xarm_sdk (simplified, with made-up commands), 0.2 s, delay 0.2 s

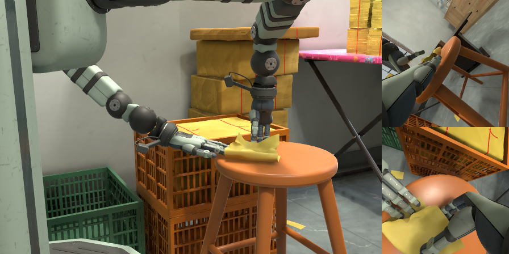R 425 -339 474, -56 -4 -82, 82 12 -57, 51, tips 13 -17 100, 17 46 106, 3 46 105, -11 46 102. L 368 -225 409, 8 -39 -92, -10 91 -39, 23, tips 47 -87 62, 22 -118 84, 3 -127 88, -15 -122 82. Camera -587 -531 748, 92 33 -22, 33 -94 -2
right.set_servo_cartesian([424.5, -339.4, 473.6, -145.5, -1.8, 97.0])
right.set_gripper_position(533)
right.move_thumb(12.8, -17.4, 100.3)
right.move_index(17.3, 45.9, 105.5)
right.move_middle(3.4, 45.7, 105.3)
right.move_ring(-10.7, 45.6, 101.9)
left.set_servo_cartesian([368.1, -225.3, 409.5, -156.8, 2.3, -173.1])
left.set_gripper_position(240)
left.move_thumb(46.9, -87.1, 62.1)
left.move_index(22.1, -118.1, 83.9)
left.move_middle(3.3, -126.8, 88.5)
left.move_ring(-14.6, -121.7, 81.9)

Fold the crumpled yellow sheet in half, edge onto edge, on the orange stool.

right.set_servo_cartesian([469.3, -341.0, 505.8, -154.4, -0.2, 103.9])
right.set_gripper_position(531)
right.move_index(17.3, 45.7, 105.5)
right.move_middle(3.6, 46.2, 105.2)
right.move_ring(-10.9, 46.6, 101.8)
left.set_servo_cartesian([366.3, -198.1, 419.2, -158.2, 2.5, -173.2])
left.set_gripper_position(192)
left.move_thumb(47.0, -87.1, 62.1)
left.move_index(23.2, -111.6, 90.4)
left.move_middle(2.3, -125.7, 88.8)
left.move_ring(-14.7, -121.8, 82.1)
